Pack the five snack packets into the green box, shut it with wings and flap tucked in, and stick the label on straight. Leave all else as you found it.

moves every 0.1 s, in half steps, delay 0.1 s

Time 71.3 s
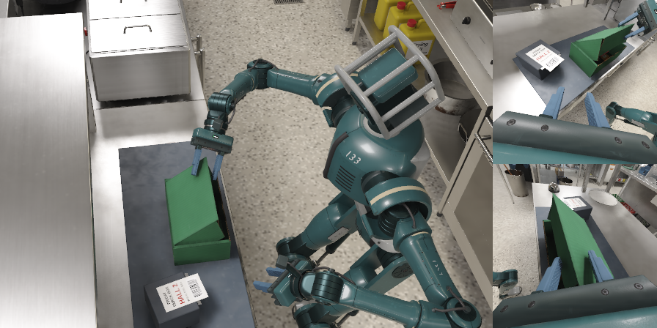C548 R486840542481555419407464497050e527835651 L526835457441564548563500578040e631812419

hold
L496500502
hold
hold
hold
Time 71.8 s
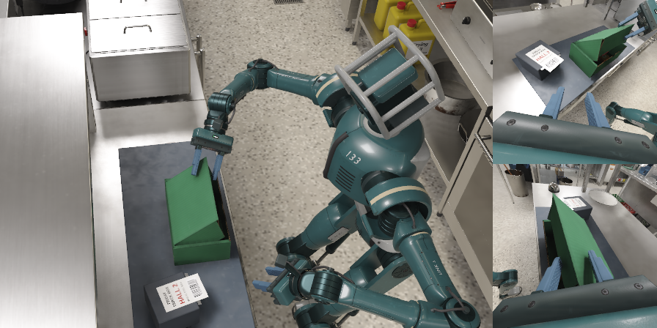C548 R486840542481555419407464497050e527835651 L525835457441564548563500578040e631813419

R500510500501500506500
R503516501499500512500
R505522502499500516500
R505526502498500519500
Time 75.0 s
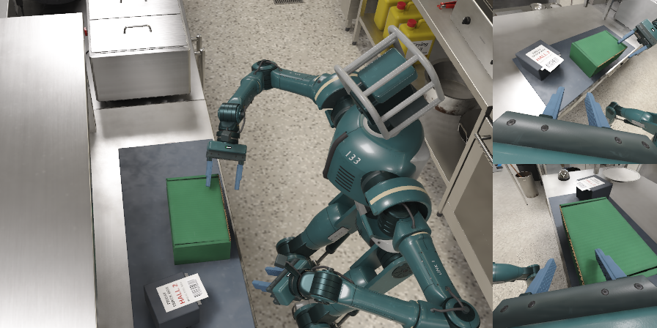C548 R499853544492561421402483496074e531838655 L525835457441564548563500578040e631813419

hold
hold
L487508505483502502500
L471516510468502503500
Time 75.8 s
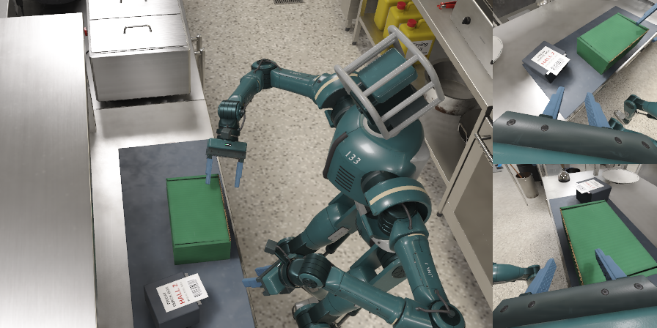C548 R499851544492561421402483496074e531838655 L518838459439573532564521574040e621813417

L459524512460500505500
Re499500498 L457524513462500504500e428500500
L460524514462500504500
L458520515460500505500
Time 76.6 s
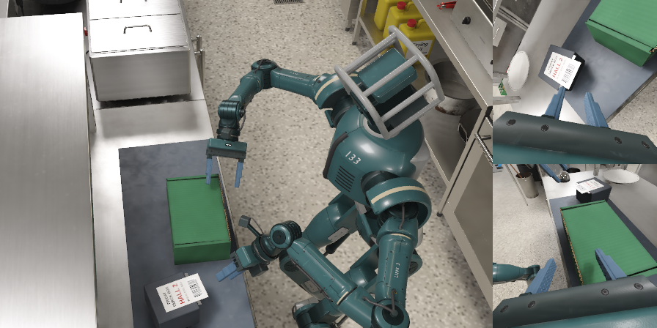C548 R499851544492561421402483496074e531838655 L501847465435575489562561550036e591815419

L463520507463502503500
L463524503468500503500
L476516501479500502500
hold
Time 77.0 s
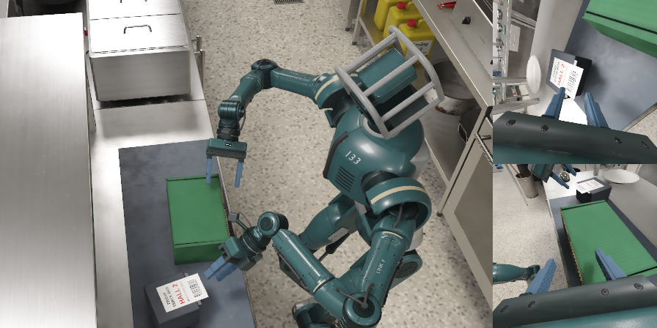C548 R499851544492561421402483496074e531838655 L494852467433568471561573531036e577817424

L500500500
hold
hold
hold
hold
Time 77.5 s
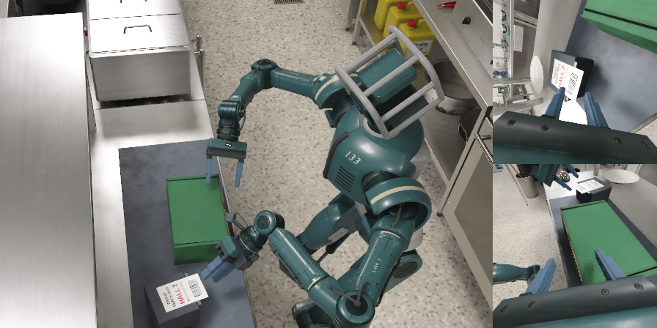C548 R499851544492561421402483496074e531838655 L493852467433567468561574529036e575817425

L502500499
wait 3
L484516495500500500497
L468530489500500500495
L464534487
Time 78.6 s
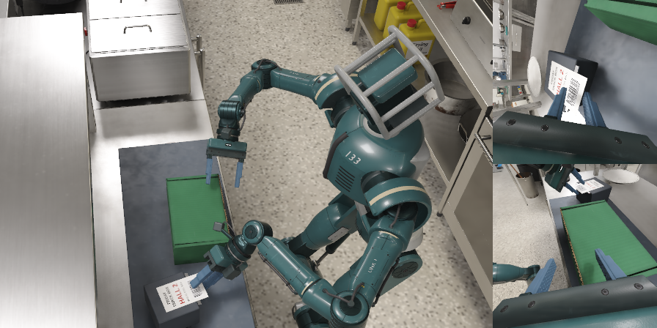C548 R499851544492561421402483496074e531838655 L485858464433567468561574529027e573820427

L492474497501500502489
L492482497
L489488496
L495492498
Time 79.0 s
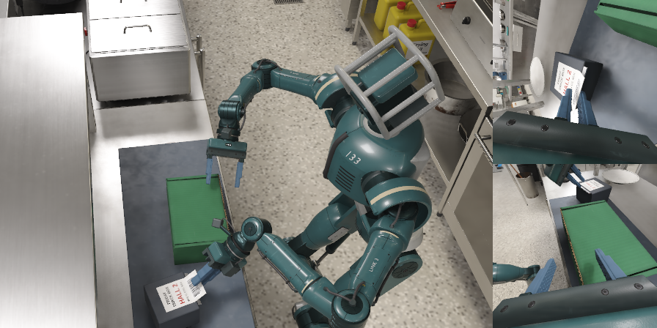C548 R499851544492561421402483496074e531838655 L484854463433567469561574529012e573818427

hold
L500498500
L500498500500500500488
hold
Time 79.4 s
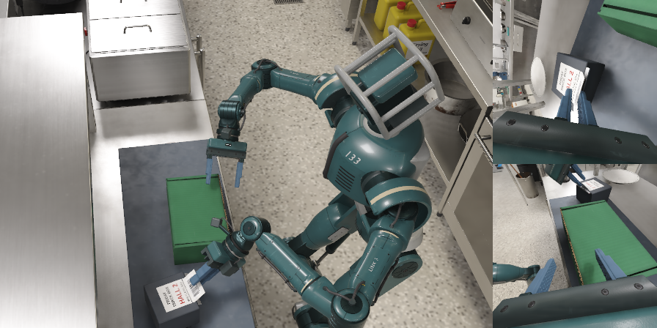C548 R499851544492561421402483496074e531838655 L484853463433567469561574529012e573818427

L500500500
Le498490501
R497498499500500500487 L495494498
R487486497499502498500e492486497 L494470496499500503500
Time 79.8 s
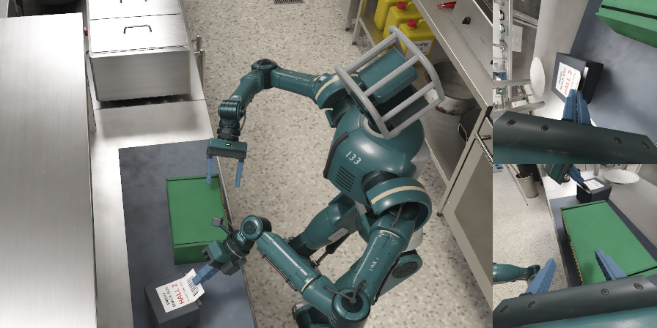C548 R499851544492561421402483496074e531838655 L484853464433568469561574529000e573817427

R478472496498504496475e487484491 L495442498497500504500
R469470496497506495500 L495424498497500504500
R462478495497508495480 L495426503497500504500
R456484493499510494500 L497432524498504505500
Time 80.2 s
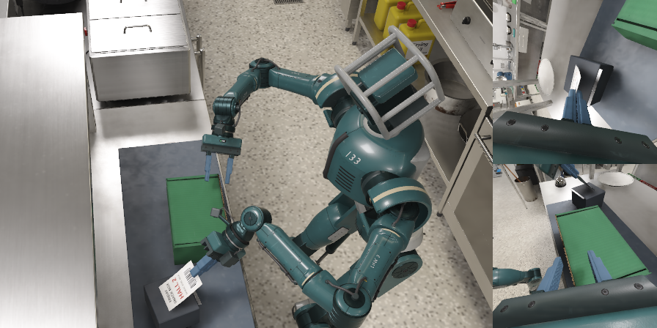C548 R494846544491560421401486500043e529836653 L483841463432566468559575528000e572813427

R456486493498510492482 L499442550498506505500
R454490494496508493500 L501464578497510504500
R454494494496510493483 L504490597499512503500
R453496492496510493500 L504502606500512504500
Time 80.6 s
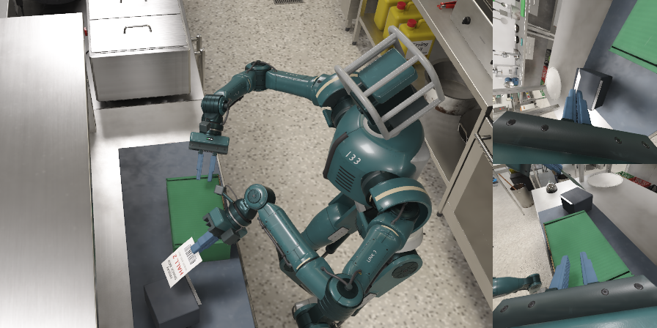C548 R485844542489560420401491506016e525835649 L483831475428563471558578523000e567808431

R453498492496510493488 L507506606498512505500
R453502495496510493500 L507506606497514504500
R454506494496510493500 L505508607499514503500
R462516495497508495500 L505506607500514504500
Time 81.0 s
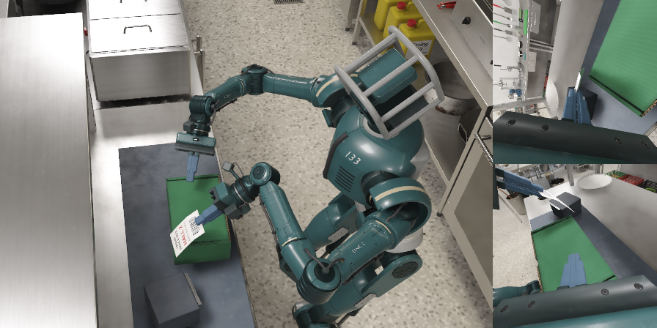C548 R475844541487558420401497514000e523835644 L484832498424561477558580517000e556808440

R470524495498506496500 L507506606500514504500
R483518497499504498500 L507506606497512504500
R493506499 L506506600497512504500
L503502563499508503500
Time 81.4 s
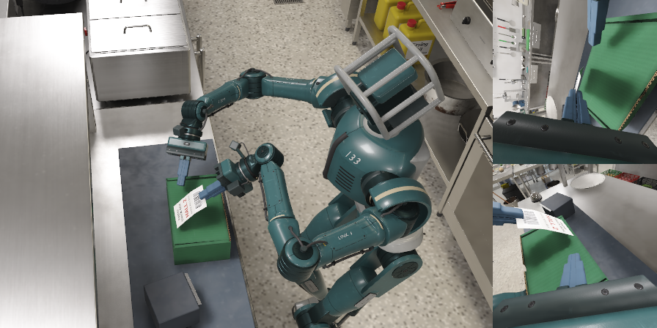C548 R469847540486558420402500517000e521837641 L485833521420558484557581511000e545808454

L502500521
L500500500
hold
L500502500
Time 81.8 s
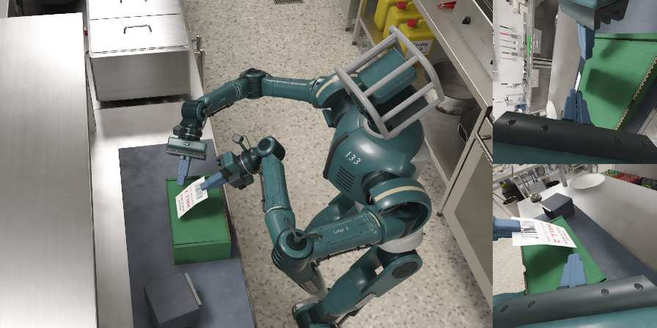C548 R469847540485558420402500518000e521837641 L486833526419557486557582510000e541808460

L496512500500502500500
L496524500500504500500
L503532501501502497500e501508497
R501500497 L513534503502500495500
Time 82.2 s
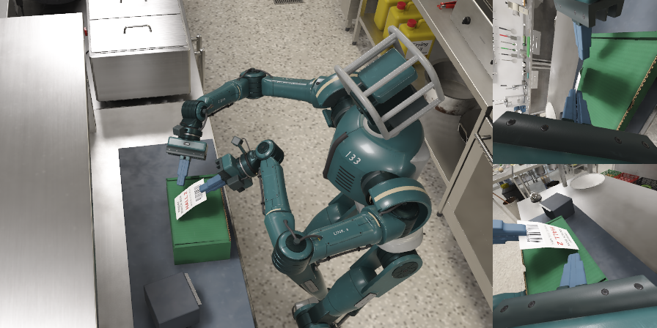C548 R469847540485558420402500518000e521837641 L485837526419558487557582509000e542809460

R504502478 L518534504502500495500
R507504456 L522534504501500493500
R506506445 L519536502502500490500
R507506447 L514538502501500488500
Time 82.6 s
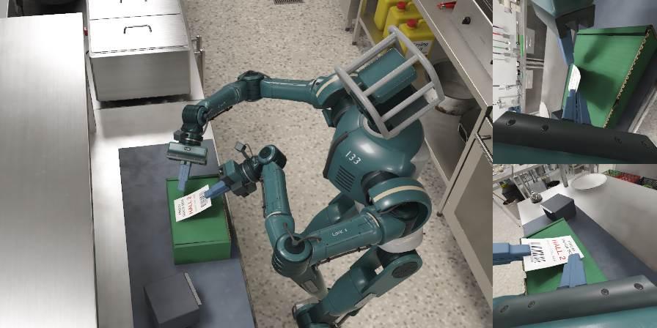C548 R470848534486558420402500517000e520837639 L489844527422561488561579510000e541811459

R507506447500502500500 L510534502502500490500
R508506449 L507526501503500492500
R507516461 L503516501502500495500
R505526475
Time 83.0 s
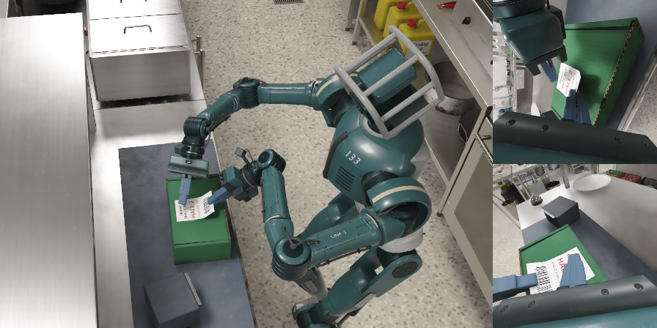C548 R472849523485558420402500518000e517838631 L491850527426567489566575511000e541815459

R501528488 L500500500
R501524497
R500514500
hold
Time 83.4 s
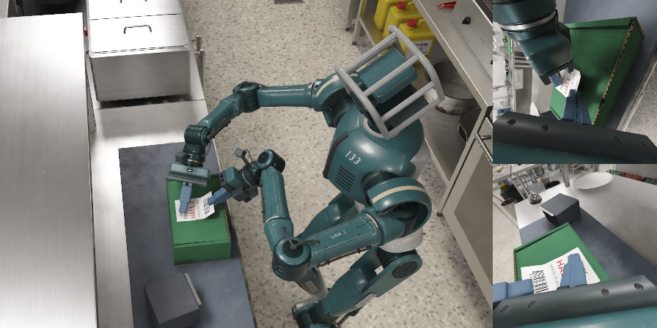C548 R472853521485557419402499518000e517840628 L491851527427567489566574511000e541815459

hold
L500500500500500500513
hold
hold
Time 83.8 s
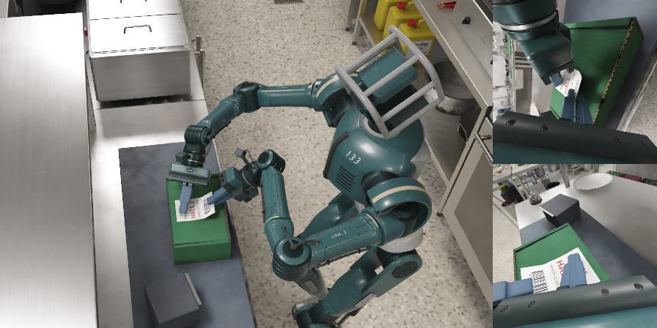C548 R472853520485557419402499518000e517840629 L491851527426567489566574511009e541815459

hold
L507492501500502500500
L521480503502504499500
L535468498504512500500
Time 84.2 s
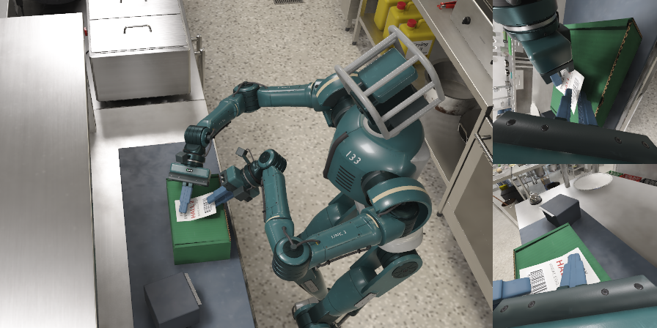C548 R472853520485557419402499518000e517840629 L492849528426567489566574510013e541815459

L543464483509520500500
R505502502 L543466460513526498514
R513490503 L538470438513528498500
R530484505 L531474424513526498529
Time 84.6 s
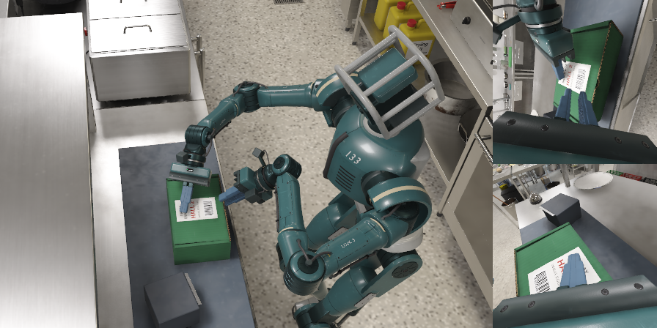C548 R473853521485557420402500518000e517840629 L501842522426567505568574505019e548813448

R552490509 L527478417513524498500
R552508509 L524480414512522496527
R529520503 L521478413510522497500
R507520501 L517482431508518498500
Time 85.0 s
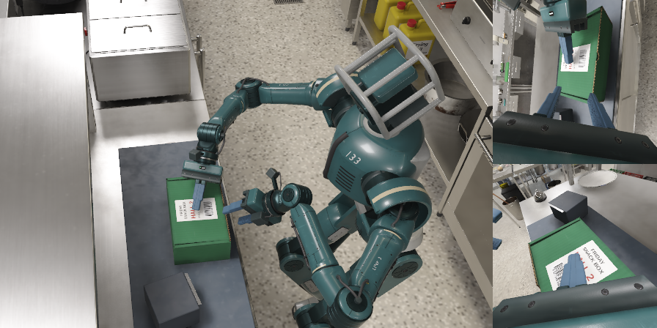C548 R482853522485558420402499518000e519840633 L507837504430567523569572499055e573814427

L507492465
R504502503 L500498491
R508488503
R527482504
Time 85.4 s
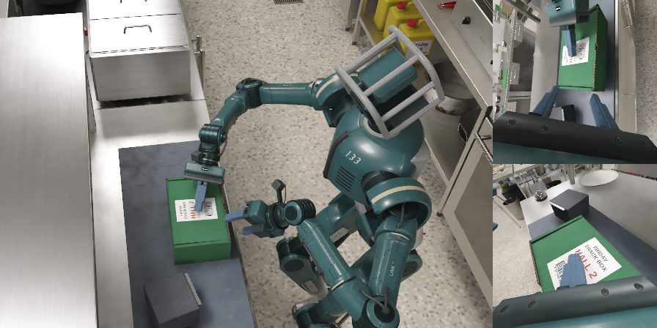C548 R483854523485557420402500518000e520841634 L508835498432567529569572497060e587814421

R550488506 L500500500
R551508508
R527522504
R505520502
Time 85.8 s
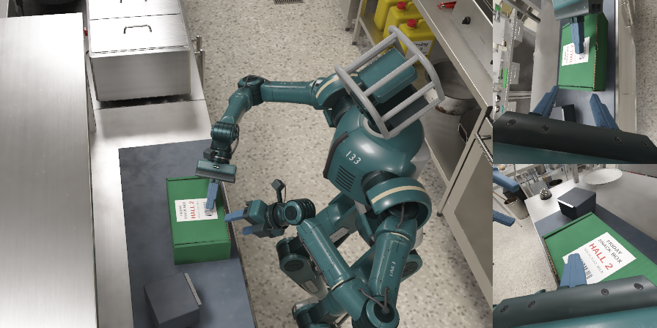C548 R491853524485558420402500518000e521841637 L508835498432567529569572497060e586814421

R500512500
hold
hold
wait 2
R501494511502500499510 L500500500500500500513
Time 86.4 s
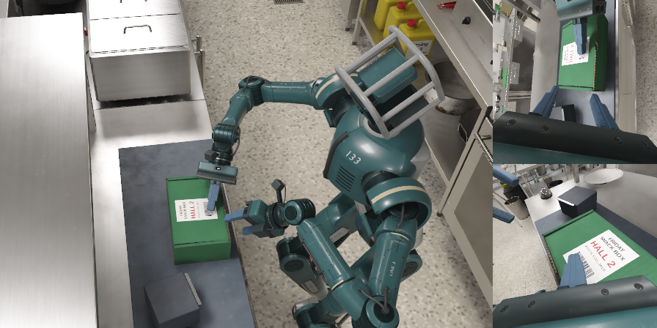C548 R492854524485557419402499518000e522842638 L508835498432567529569572497060e586814421

R506478524502500499527 L500500500500500500525
R506458535 L500500500
R513452543500500500535 L500500500500500500525
R516454550
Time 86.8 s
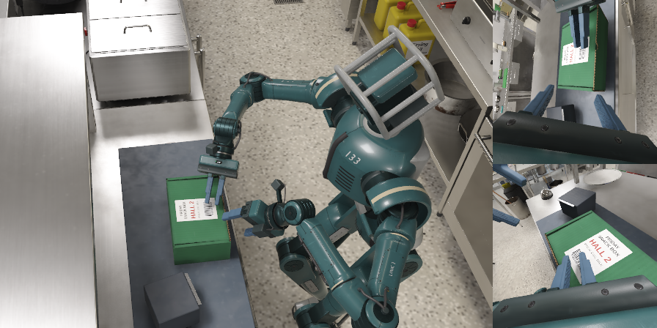C548 R493850528485557420402500518022e522839642 L508835498432567529569572497081e586814421

R518456554500500500538 L500500500500500500520
R518460558
R521464559500500500540
R521468559500500500532
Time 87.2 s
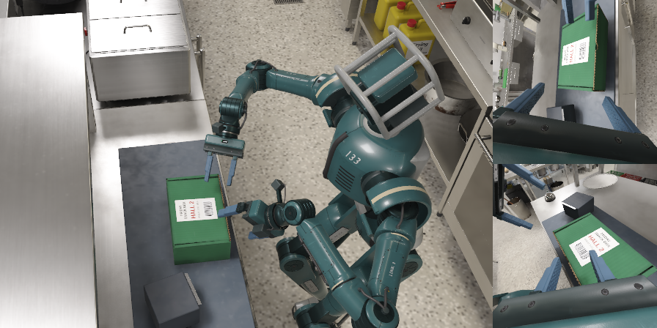C548 R496840540484557420402499519058e527834651 L508835498432567529569572497110e586814421

R523472558500498500540
R521478554499498498534
R518484549
R514488540
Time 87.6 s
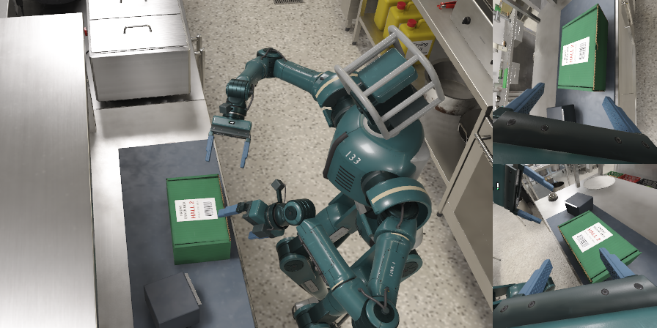C548 R501834552485557419402500518094e535830662 L508835498432567529569572497110e586814421

R511492530
R506496517
hold
hold
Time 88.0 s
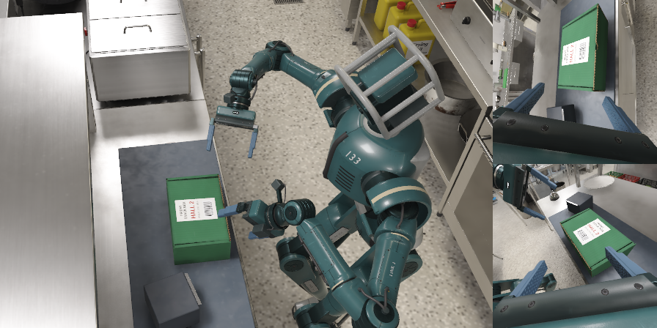C548 R503832559485557419402500518110e541828667 L508835498432567529569572497110e586814421

hold
hold
hold
hold
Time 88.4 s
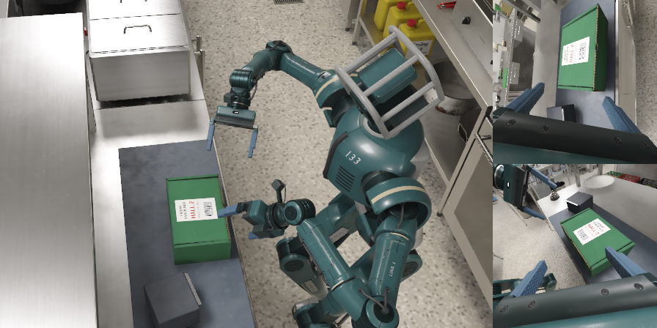C548 R503832559485557419402500518110e541828667 L508835498432567529569572497110e586814421

hold
hold
hold
hold
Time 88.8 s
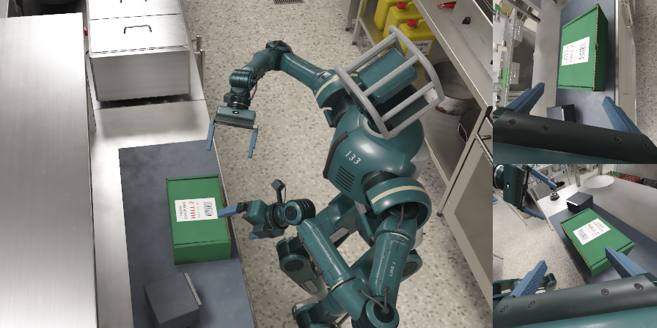C548 R503832559485557419402500518110e541828667 L508835498432567529569572497110e586814421

done
